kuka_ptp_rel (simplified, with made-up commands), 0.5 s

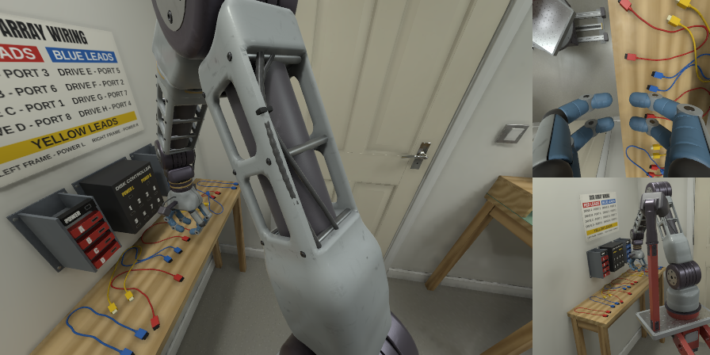R joints -2 23 114 5 45 -38, 755 35 972, -5 6 -100, 80 59 0, 20, tips 19 -18 131, 18 18 130, -18 18 131, -18 -18 131. Torso joints 419. Base. Camera 277 131 1414, 65 -56 -51, -65 -76 0

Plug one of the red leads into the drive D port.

PTP_REL {A1 5.77, A2 5.36, A3 1.21, A4 19.18, A5 -9.45, A6 25.63}
GRIP(20.0)
